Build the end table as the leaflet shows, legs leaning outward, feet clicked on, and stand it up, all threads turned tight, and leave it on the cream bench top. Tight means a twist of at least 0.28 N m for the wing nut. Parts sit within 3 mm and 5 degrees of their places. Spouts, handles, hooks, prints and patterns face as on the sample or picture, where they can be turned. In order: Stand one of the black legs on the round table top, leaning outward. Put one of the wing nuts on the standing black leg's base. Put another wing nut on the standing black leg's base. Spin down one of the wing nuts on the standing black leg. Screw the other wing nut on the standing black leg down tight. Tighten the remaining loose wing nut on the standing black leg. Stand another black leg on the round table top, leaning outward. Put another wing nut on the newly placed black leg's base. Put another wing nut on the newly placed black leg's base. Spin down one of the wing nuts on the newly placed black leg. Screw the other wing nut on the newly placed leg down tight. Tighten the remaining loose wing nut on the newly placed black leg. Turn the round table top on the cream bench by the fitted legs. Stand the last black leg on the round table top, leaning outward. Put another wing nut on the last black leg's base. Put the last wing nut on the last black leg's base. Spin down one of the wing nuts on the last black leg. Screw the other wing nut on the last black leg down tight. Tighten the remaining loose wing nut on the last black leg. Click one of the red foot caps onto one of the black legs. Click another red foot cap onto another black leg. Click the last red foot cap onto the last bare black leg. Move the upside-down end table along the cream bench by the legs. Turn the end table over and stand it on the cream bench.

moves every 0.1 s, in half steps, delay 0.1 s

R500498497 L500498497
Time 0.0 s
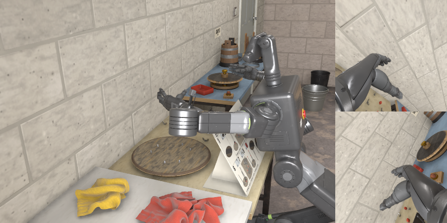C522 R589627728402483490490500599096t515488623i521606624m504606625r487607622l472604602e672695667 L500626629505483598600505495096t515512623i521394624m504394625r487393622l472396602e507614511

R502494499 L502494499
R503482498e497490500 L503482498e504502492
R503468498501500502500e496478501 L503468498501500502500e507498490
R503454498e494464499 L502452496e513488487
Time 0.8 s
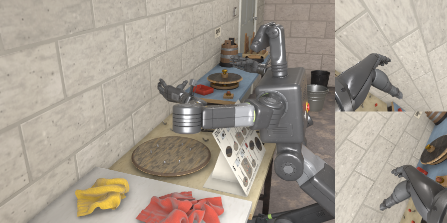C522 R590612727402482490490499599096t515488623i521606624m504606625r487607622l472604602e671684669 L501610629506482598600506495096t515512623i521394624m504394625r487393622l472396602e511608508

R499452498e497456500 L497454500e514462495
R499452498e497454500 L499454498e512462496
R500450500e496454501 L499452498e512462496
R500450500e496454501 L499452498e512460496
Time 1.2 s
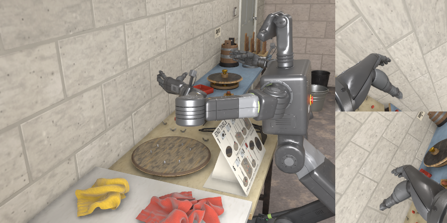C522 R590604727402482490490499599096t515488623i521606624m504606625r487607622l472604602e670676670 L501602629506482598600506495096t515512623i521394624m504394625r487393622l472396602e513601507

R497454500e496456498 L497456500e510462497
R497454500e497456500 L497454500e510462497
R497452500e496456501 L497454500e510462497
R497454500e496456498 L497456500e509464498
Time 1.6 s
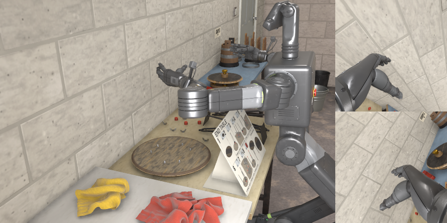C522 R590594727402482490490499599096t515488623i521606624m504606625r487607622l472604602e669667670 L501592629506482598600506495096t515512623i521394624m504394625r487393622l472396602e516594506

R497454500e496456498 L500456500e509464498
R497456500e495456496 L499456498e509466498
R497456500e494456499 L497456500499500498500e508468497
R497460500499500498500e495458496 L497462500e506472498
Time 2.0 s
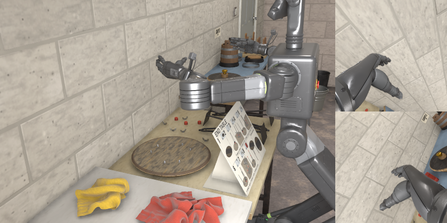C522 R590587727402482490490499599096t515488623i521606624m504606625r487607622l472604602e668659669 L501585629506482598600505495096t515512623i521394624m504394625r487393622l472396602e517587506

R499466498e496460488 L497468500e506476498
R499480498e496474488 L497482500e504490499
L497494500e502502496
hold
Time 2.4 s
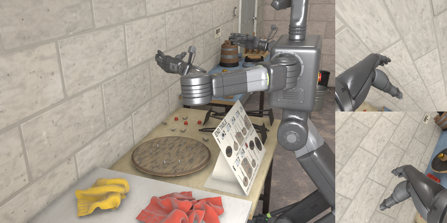C522 R590583727402482490490500599096t515488623i521606624m504606625r487607622l472604602e667653667 L500582629506483598600505495096t515512623i521394624m504394625r487393622l472396602e518585506

hold
hold
hold
hold
B502500508
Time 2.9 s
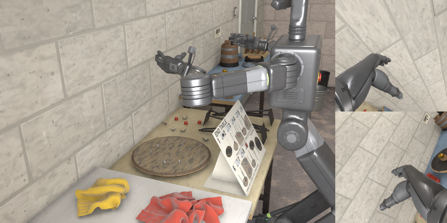C522 R590583728402482490490500599096t515488623i521606624m504606625r487607622l472604602e667653668 L500581629506483598600505495096t515512623i521394624m504394625r487393622l472396602e518585506

L499498498 B506500522
B510501540
B514501554
B516502564
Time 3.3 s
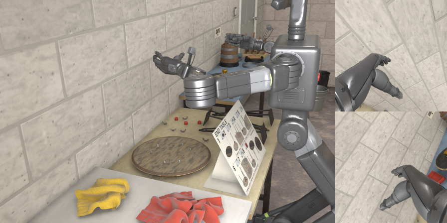C522 R577583726403482482482500598096t515488623i521606624m504606625r487607622l472604602e655653673 L495581621498483598600505503096t515512623i521394624m504394625r487393622l472396602e523585497

R494498499 B518502569
B518502569
B517502566
B514502557
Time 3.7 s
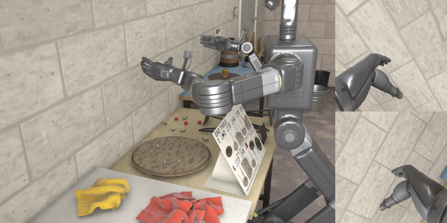C522 R538583714409482461461500592096t515488623i521606624m504606625r487607622l472604602e630653680 L481582594476483596597505525096t515512623i521394624m504394625r487393622l472396602e535585481

B511501545
B507500528
hold
hold
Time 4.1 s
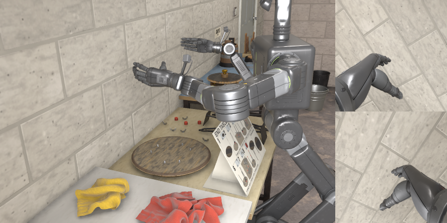C522 R522583707414482453452500588096t515488623i521606624m504606625r487607622l472604602e617653682 L477582582467483593594505534096t515512623i521394624m504394625r487393622l472396602e542585475

hold
hold
hold
hold
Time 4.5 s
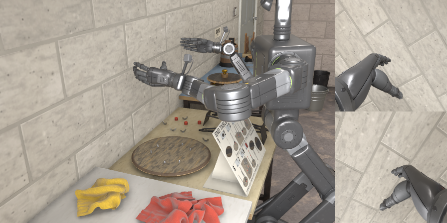C522 R524583707413482453453500588096t515488623i521606624m504606625r487607622l472604602e618653682 L478581582468483593594505534096t515512623i521394624m504394625r487393622l472396602e541585475

R508502498512494499500t500503501i500497501m500497500r500497500l500498501
R520506497527486499500t500505501i500495501m500495500r500495500l500497502
R530510496541478497500m500495500r500495500
R536512496548474499500t500505500i500495500m500495500r500495500
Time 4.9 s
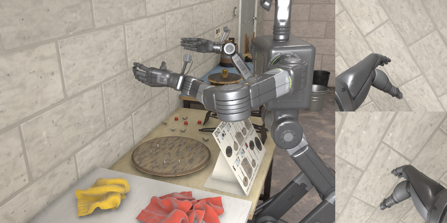C522 R526584707417491445446488583094t515493624i521601625m504602625r488602622l472602604e624651684 L478581582468483593594505533096t515512623i521394624m504394625r487393622l472396602e541585475

R542514493554470500500t500505501i500497500m500499500l500497502
R543518492558468499500t500515502i500492501m500496500
R543520490562468498500t500501500i500501500m500498500
R542524488562466498500t500496499i500502500
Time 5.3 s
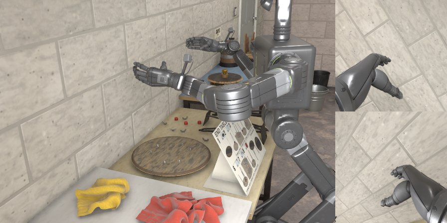C522 R535589705430515430431462561079t515503626i521595626m504598625r488599622l472599605e627647688 L478581582468483593594505533096t515512623i521394624m504394625r487393622l472396602e541585475

R544528488562466498500
R544532486560466498500
R544538486562468498500
R544544486562466498500
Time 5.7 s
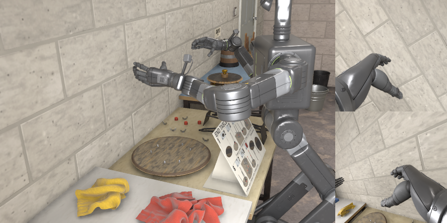C522 R543595703444541428421446531087t515496624i521598626m504598625r488599622l472599605e627644692 L478581583468483593594505534096t515512623i521394624m504394625r487393622l472396602e541585475

R541552484562466498500
R541562484560466498500
R543572482560468498500
R545578482560468498500
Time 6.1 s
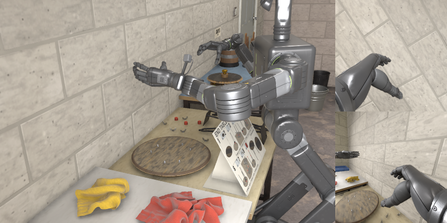C522 R552607701459568439419443490087t515496624i521598626m504598625r488599622l472599605e629642694 L478581583468483593594505534096t515512623i521394624m504394625r487393622l472396602e541585475

R545586482562468498500e538494487
R543592482561468496500e569478485
R544602480561468496500e581474478
R544606480559468496500e581476470
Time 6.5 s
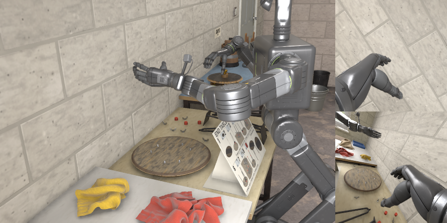C522 R561625699471589464423456453087t515496624i521598626m504598625r488599622l472599605e640639691 L478581583468483593594505533096t515512623i521394624m504394625r487393622l472396602e541585475

R545612482558468499500e575484457
R543612482556468499500e562494448
R541614483553470498500e551506436
R538616481553472498500
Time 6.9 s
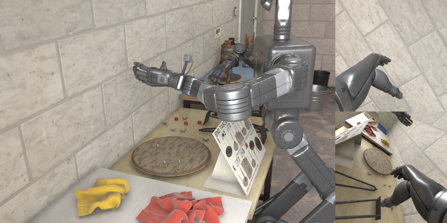C522 R571650696477597498438483424087t515496624i521598626m504598625r488599622l472599605e652638681 L478581582468483593594505534096t515512623i521394624m504394625r487393622l472396602e541585475

R537616484551472498500
R534614487548474499500
R522606496537480498500
R505590505525488499500
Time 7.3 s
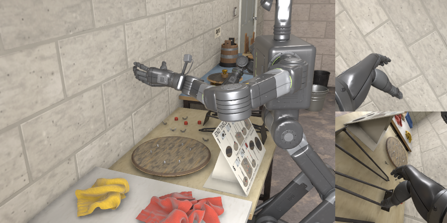C522 R577670695476595521450507414087t515496624i521598626m504598625r488599622l472599605e659640666 L478581582468483593594505534096t515512623i521394624m504394625r487393622l472396602e541585475

R494570510512494499500
R491550511
R492526508
hold
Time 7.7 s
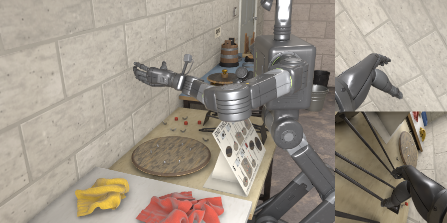C522 R577683697476593528454514413087t515496624i521598626m504598625r488599622l472599605e658642664 L478581582468483593594505534096t515512623i521394624m504394625r487393622l472396602e541585475

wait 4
R498498499
hold
R498498499
hold
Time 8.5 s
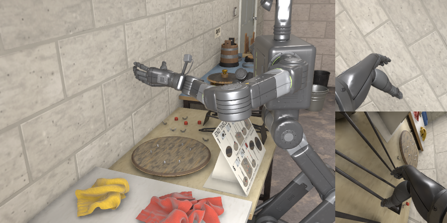C522 R577683697476593528453514413087t515496624i521598626m504598625r488599622l472599605e658642664 L478581582468483593594505534096t515512623i521394624m504394625r487393622l472396602e541585475

hold
R495510505
R491524511
R488542516500498500500
R486550518e478516502
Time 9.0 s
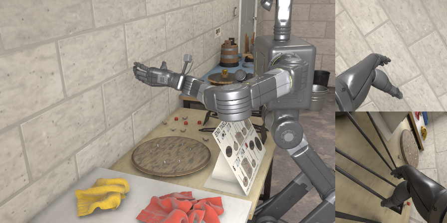C522 R575688699476593527454514412087t515496624i521598626m504598625r488599622l472599605e657643665 L478581582468483593594505534096t515512623i521394624m504394625r487393622l472396602e541585475

R488550516
R487542514t500503500i500498500m500497500r500498500
R490534509t500509500i500493500m500492500r500492500l501495502
R492522508t500512500i500489500m500488500r500488500l501492503
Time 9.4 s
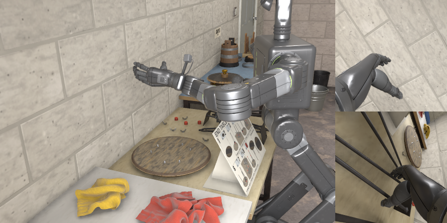C522 R573696702476593527454514412080t515500624i521595626m504594625r488595622l472597606e653645665 L478581582468483593594505534096t515512623i521394624m504394625r487393622l472396602e542585475

R495512504t500512500i500490500m500488500r500488500
Rt500511500i500490500m500488500r500488500l500492502
Rt500511500i500490500m500488500r500488500l500488501
Rt500497500i500489500m500488500r500488500l500495501
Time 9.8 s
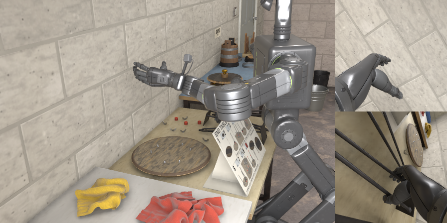C522 R573697702476593527454514412054t515511624i521581626m504578625r488579622l473588609e652646666 L478581582468483593594505534096t515512623i521394624m504394625r487393622l472396602e542585475

Ri500488500m500488500r500488500l500499501
Ri500487500m500488500r500498500
Ri500498500m500488500r500503500
Rt500520499i500494498m500499499r500498499
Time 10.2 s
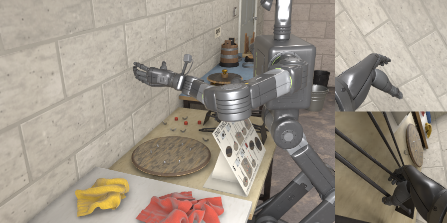C522 R573697702476593528454514412047t515505624i521571626m504562626r488574622l473587609e652646666 L478581582468483593594505534096t515512623i521394624m504394625r487393622l472396602e542585475

Rt502537494i499486495m500499497r500495499l500499500
Rt503548488i499479493m500495495r500494499l500498500
Rt503542489m500493496r500494499l500497501
Rr501493498l500495501
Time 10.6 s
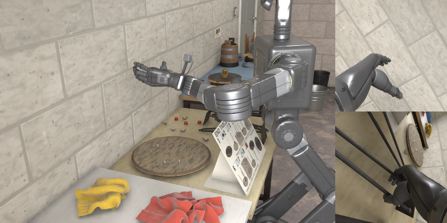C522 R573698702476593528454514412036t516514623i521568624m504561622r487572621l472588609e652646666 L478581582468483593594505534096t515512623i521394624m504394625r487393622l472396602e541585475

R499490498t502538490m500496499
R500482500m500497500
R498470501
R498460499r500496500
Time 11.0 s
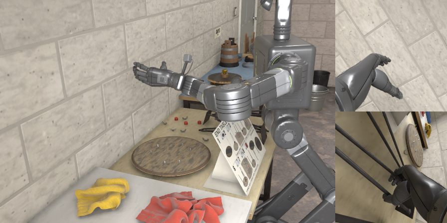C522 R573695703476593528454514412036t518514623i520568624m504561623r488570620l472586609e653645666 L478581583468483593594505534096t515512623i521394624m504394625r487393622l472396602e541585475

R499444496
R501436496t499538490r500496500l501497500
R499436498
R499450498e499496513
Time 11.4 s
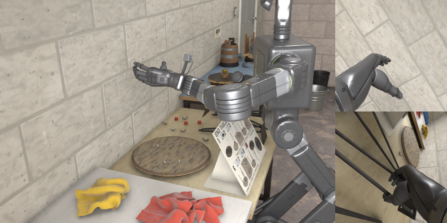C522 R573685702475593528454514412036t518514623i520569624m504561623r488570621l473586609e654643668 L478581583468483593594505534096t515512623i521394624m504394625r487393622l472396602e541585475

R498466499t498538490r500495499l500496501e496500507
Re497502503
R499492498
hold
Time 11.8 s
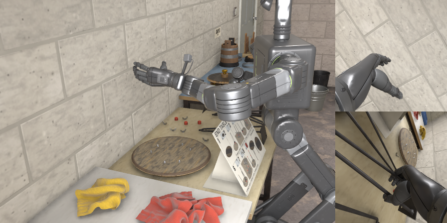C522 R573682702475593528454514412036t517514623i520569624m504561623r488569621l473586609e654643669 L478581583468483593594505534096t515512623i521394624m504394625r487393622l472396602e541585475

hold
Rt498538490m501499500
hold
R499494496
hold
hold
R499494498
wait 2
R514476490497502497500 L502500499502498491500
R524456481494504493500 L505498503506496484500
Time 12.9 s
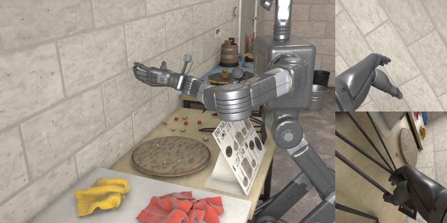C522 R573682702475593528454514412036t516514623i520569624m505561623r488569621l473586609e654643669 L478581583468483593594505534096t515512623i521394624m504394625r487393622l472396602e541584475

R518438466484506486500t497538490l501497501 L508494508510492475500
R497436457476508480500 L511494509512490468500
R475440455468510475500 L512494513511490464500
R463446454466512474500i500482496m500500501l501496501e464490572 L512496515512490461500
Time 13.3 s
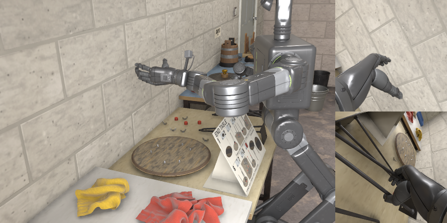C522 R575672695487598516451507413036t515514623i520568624m505561623r488569621l473588609e654641674 L480580585459484590591483539096t515512623i521394624m504394625r487393622l472396602e539580478

R454452454466512474500e460480581 L512496513512490461500
R449454452466512474500e453482577 L512494513512490461500t500498501i500502501m500503500r500503500l500502501
R448458454466514474500i500481495m500498499l500496501 L514494513512490461500t500492501i500508501m500508500r500509500l500506503
R446460455466514474500 L514494513512490461500t500489501i500511501m500512500r500512500l500508504
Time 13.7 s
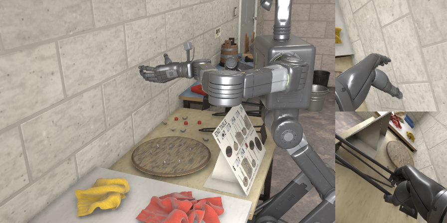C522 R566664685503600494444497417037t514514623i521569624m505562624r488570621l473588609e645638688 L483580588449489586580458542096t515509624i521398625m504398625r488397622l472399604e536574482

R444462455466514474500 L514496513512488461500t500494500i500505500m500505500r500505500
R442464456466512474500 L512496513512488461500t500495500i500504500m500505500r500505500l500504502
R442466456466512474500t501538490i499482496l500495501 L512496513512490461500t500490501i500505501
R443468458466512476500 L514496513514490461500t500498500i500502500m500502500r500502500
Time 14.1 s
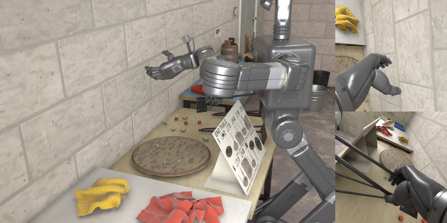C522 R556658676519594472436490423036t513514623i521568624m505562624r488570621l473589609e632639696 L485579590441496581563436543077t515498625i521407626m504406625r488406622l472405607e533568488

R443468458466514476500 L514496513512490461500m500501500
R442468456466514476500 L514496513512490461500
R442468456466514476500t503538490l500495501 L514496513512490461500
R442468456466514476500 L514498513514488461500
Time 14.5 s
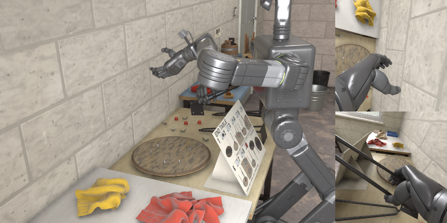C522 R546653667530582450428485432036t513514623i520569624m505561623r487570621l473588608e620640699 L487580593436505577542419541077t515499624i521407625m504407625r488406622l472405607e531564492

R445468457466514476500 L514498513514488461500
R445470457466512476500 L514498513512490461500
R444470455466512476500 L514500513512490461500
R444470453466512476500 L516500512512490461500
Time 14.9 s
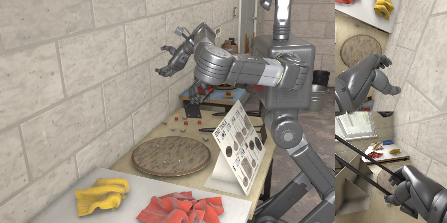C522 R537648660536566434421483441036t513514623i520569624m505561623r487570621l472588608e609643697 L489580596433515573520409536077t515499624i521407625m504407625r488406622l472405607e530562497

R444470453466514476500t505538490m499500500l500495501 L516502512512490461500
R446470453468514475500 L514502513512490461500
R444470449468514475500 L514504513513490463500
R442470447468514475500m500496498l501495501 L514504513515490463500
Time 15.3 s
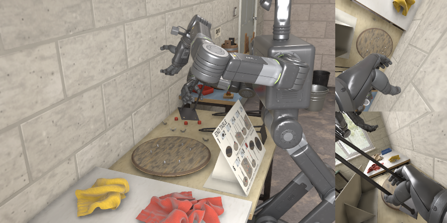C522 R526643650539543419414485451034t513516623i520567624m504562623r487568620l472587609e600647692 L492581598433526570493405529077t515499624i521407625m504407625r488406622l472405607e528562501

R441470444466514476500 L514506513515490463500
R438468440466514476500 L513506511512488461500
R434468433468512475500 L513508511512490461500
R431466430471512477500t505537490i500484496m501500500r500496499l501495501 L516508512512490461500
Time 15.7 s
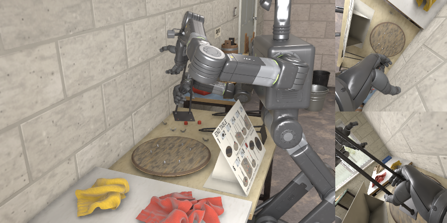C522 R512636638536514408408491462032t513516623i520567623m504558622r488567620l472587609e592652684 L494583602437538568464408518077t515499624i521407625m504407625r488406622l472405607e526564504

R437470430476510482500 L514510513514490461500
R446474438484508488500 L513510511513490463500e493514512
R462480450493506496500 L514510513513490463500e494518508
R473484464498504499500 L514512513513490463500e493518512
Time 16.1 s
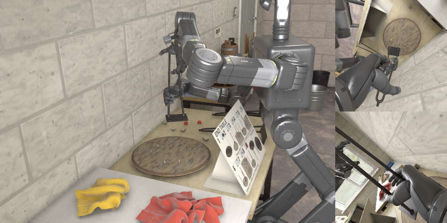C522 R501631626532498405405496468031t514516623i520566623m505558622r487566620l472586609e584654676 L497586604443548567441419507077t515499624i521407625m504407625r488406622l472405607e525567506

R488490480 L514514513512488461500
L513512511512488461500
Rt505537490i500485497 L514514513514490461500
L514514513514490461500
